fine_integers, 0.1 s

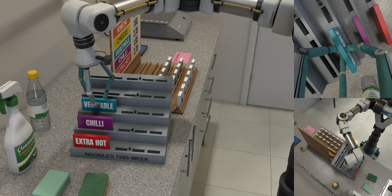R 639 -36 127, -10 -11 -99, 78 60 -14, 16, tips 0 -14 199, 12 7 199, -12 7 198. Base. Camera 227 921 728, 22 -84 -49, -97 -26 0
63948,-3572,12675,-13634,-27774,2131,1572,0,-1426,19880,1246,676,19881,-1250,706,19828,0,0,0

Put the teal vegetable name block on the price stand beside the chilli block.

64000,-3591,12679,-13638,-27774,2124,2854,0,-2626,19880,2346,1276,19881,-2350,1306,19828,1,22,1
